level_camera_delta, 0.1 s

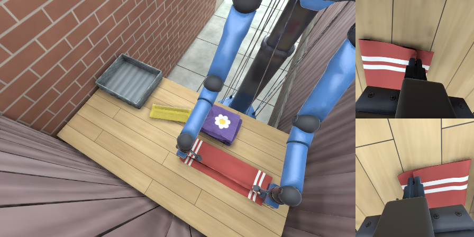R 10 936 208, -1 100 -2, 50 2 86, 2. L 404 935 -9, -1 100 -1, -50 -2 -87, 2. Base. Camera 977, -3 91 41, 100 3 0

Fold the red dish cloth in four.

R497505493502500499499 L496506493501500498498
